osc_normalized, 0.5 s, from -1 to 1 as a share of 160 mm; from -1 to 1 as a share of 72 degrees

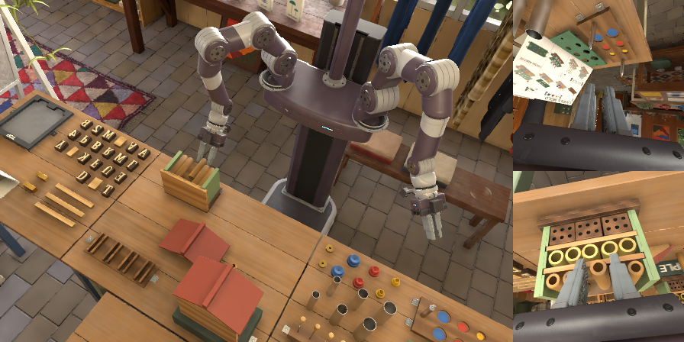R 383 -308 132, 61 2 -79, -4 100 0, 33. L 348 524 282, 50 58 -65, -76 65 1, 14. Base. Camera 1166 275 1352, -55 -25 -80, -49 87 6

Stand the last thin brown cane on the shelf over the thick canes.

[-0.179, -0.004, 0.004, 0.000, 0.000, 0.000, 0.30, 0.000, -0.001, 0.000, 0.000, 0.000, 0.000, 0.71, 0.000, 0.000, 0.000]
